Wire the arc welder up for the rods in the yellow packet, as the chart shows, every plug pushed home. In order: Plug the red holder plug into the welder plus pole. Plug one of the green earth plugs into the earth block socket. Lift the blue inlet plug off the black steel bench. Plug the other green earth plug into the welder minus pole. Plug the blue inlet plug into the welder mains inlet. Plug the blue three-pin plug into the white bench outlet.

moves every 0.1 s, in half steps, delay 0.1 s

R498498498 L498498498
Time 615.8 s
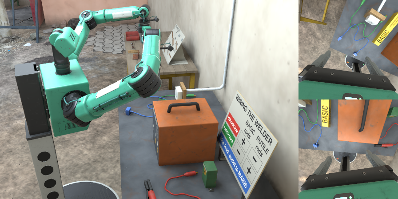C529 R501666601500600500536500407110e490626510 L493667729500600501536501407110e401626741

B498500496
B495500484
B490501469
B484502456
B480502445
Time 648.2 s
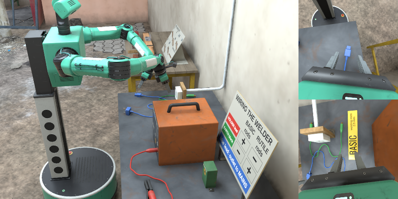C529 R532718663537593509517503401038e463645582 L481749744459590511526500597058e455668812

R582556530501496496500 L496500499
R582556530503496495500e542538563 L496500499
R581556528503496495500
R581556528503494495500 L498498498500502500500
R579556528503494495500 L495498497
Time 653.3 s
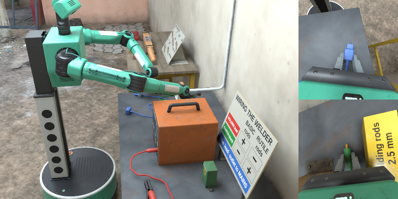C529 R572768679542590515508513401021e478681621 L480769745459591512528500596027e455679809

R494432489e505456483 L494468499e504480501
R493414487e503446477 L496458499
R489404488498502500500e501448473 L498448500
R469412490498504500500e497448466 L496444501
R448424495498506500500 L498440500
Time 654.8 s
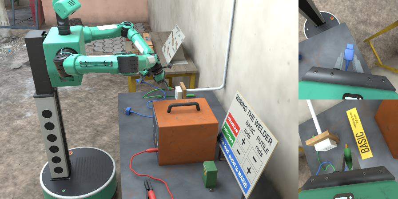C529 R522719677545589499484507401021e469640594 L483741745464591523555500584027e457662809

R402452508496514503500 L509478502500522500500
R404452508496512503500e493464508 L506478501500522500500
R403452506496512503500e494462511 L506478501500522500500
R401452506496514503500e495462517 L506476501500522498500
R402452508496514503500e498462519 L506476501500520498500
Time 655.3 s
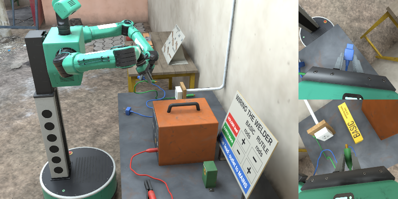C529 R495706678543590491472504404021e466630595 L486735746470591530571500570027e458658807

R404452508496512503500e497462525 L506478501500520500500
R407454503496512503500e495460524 L508478500500522500500
R415458495496512503500 L508478500500520500500
R443470473498510502500 L504482501500516500500
R472484446498508502500 L502488500500510500500
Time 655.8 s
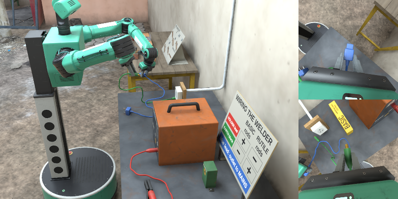C529 R472694678541590484462501408020e463620597 L488729746477591535583500555027e459654806

R495492426498506502500
R507496417500506502500 L500496498500502500500
R511498416e442526410
R511498416500504500500e437526415
R511496418498504498500
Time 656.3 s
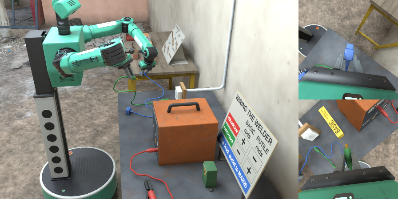C529 R473693654539590482456501410020e449626573 L489728745478591536585500552027e459654806

R510498418498504500500
R511498418500504500500
R510498420500506500500
R508498439
R504496460
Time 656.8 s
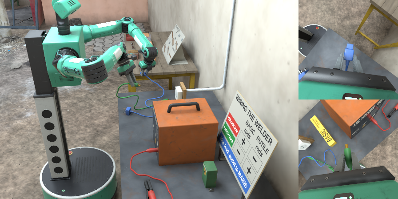C529 R476693634538590480453501412020e430637554 L489728745478591536585500552027e459654806

R502496481
hold
hold
hold
hold
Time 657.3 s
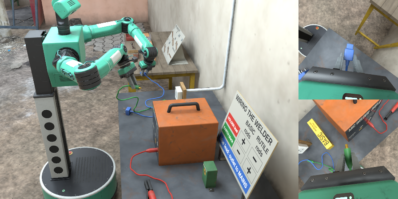C529 R477693630538590480452500412020e428639553 L489728745478591536585500552027e459654806

hold
R496496503
R497496505
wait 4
L498498502
L499498504 B500499500
L497498507 B500498500
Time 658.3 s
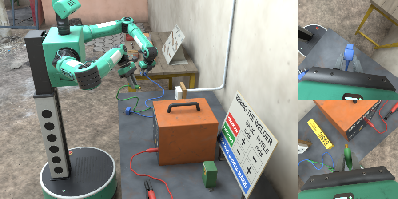C529 R477693630538590480452500412020e428639553 L489728746478591536585500552027e459654806

L497498507 B500497500
L497498507 B500497500
L498498509 B499496500
L498498511 B499496500
L496498511 B500495500
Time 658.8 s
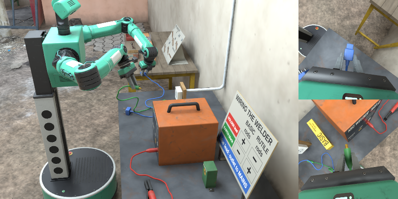C529 R477693628538590480452500412020e428639551 L489728746478591536585500552027e458654806

L498498511 B500495500
L499498513 B499494501
L499498513 B499493500
L497498515 B499493500
L497498515 B499493500
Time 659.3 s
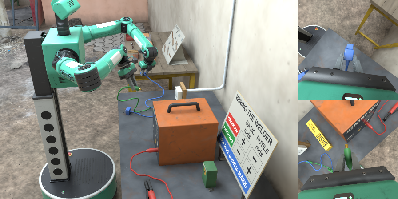C529 R477693625538590480452500412020e428639547 L489728745478591536585500552027e457653805

L498498519 B499492500
L498498519 B500491500
L497498517 B500490500
L498498519 B499490500
L498498521 B499490501
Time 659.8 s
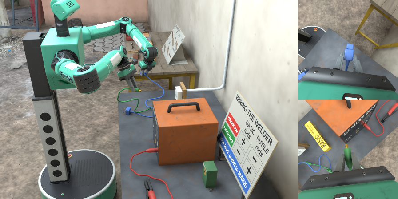C529 R478693619538590480453500412020e428639542 L489729745478591536585500552027e455653803

L497498523 B499489501
L497498525 B499488500
L499498523 B499488500
L499498523 B499488500
L497498525 B498488500
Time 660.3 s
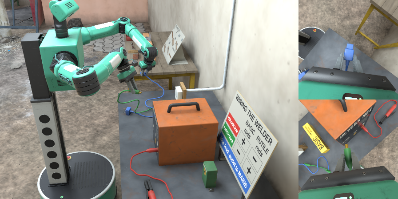C529 R478693614538590480453501412020e429639536 L489728745478591536585500553027e452653801

L497498527e491496514 B498487500
L497498527e490492512 B499486500
Re501492504 L497498527 B499486500
L499498527 B499486500
L498496529 B499486501
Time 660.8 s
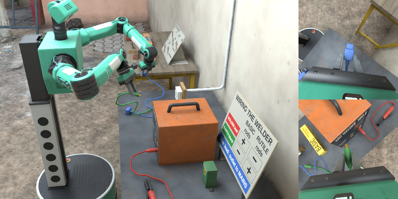C529 R478693606538590480453501412020e429638529 L489728745478591536585500552027e449651798

L496500529 B498485501
L498498531 B498485500
L498498529 B499485500
L498498531 B499484500
L498498531 B498484500
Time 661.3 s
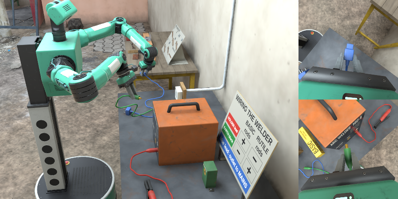C529 R478693598538590480453501412020e429638520 L489728745478591536585500553027e444651795

L498498531 B498484500
L496498531 B499484500
L497498533 B499483501
L499498533 B498483501
L499498533 B498483500
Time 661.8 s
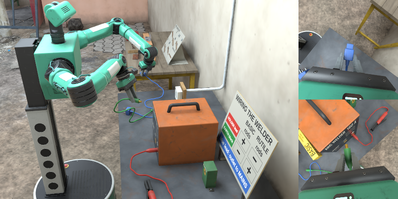C529 R478693589538590480453500412020e429638511 L489729745478590536585500553027e440651791

L498496531 B498483500
L498498531 B498483500
L499498533 B499483500
L499498535 B499483500
L499500535 B498482501
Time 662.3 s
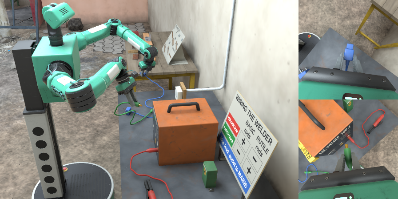C529 R478693580538590480453501412020e429638502 L489728745478590536585500553027e435652786

L497498533 B498482501
L496496531 B498483500
L498498533 B498483500
L499498535498500500500 B499483500
L498498533 B499483500
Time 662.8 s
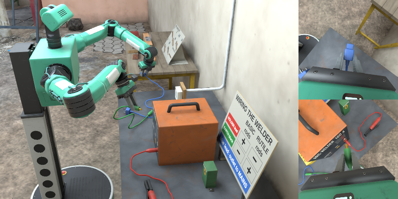C529 R478693571538590480453501412020e430638492 L489728745477590536585500553027e430652780

L498498531 B498483500
L498498531 B498483501
L498496531 B499483501
L498498533 B499484500
L498500531e491494506 B498484500
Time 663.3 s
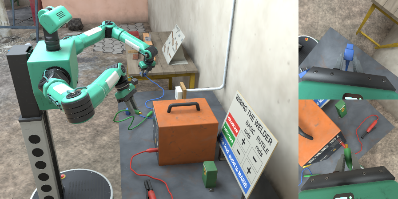C529 R479693561538590480453501412020e430638483 L489728744477591536585500553027e426652774

L498498531 B498484500
L498496529 B499484500
L498498529 B499484500
L498500529 B498484501
L498498529 B498485501
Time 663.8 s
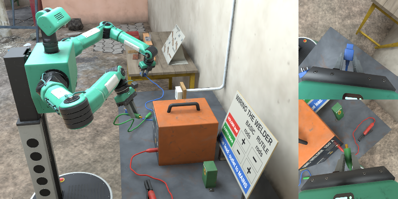C529 R479693552538590480453500412020e431638474 L489728744477591536585500553027e422652768

L496498529500502498500 B499485500
L497498527 B499486500
L499498527 B498486500
L499498527 B498486500
L497496525 B499486500
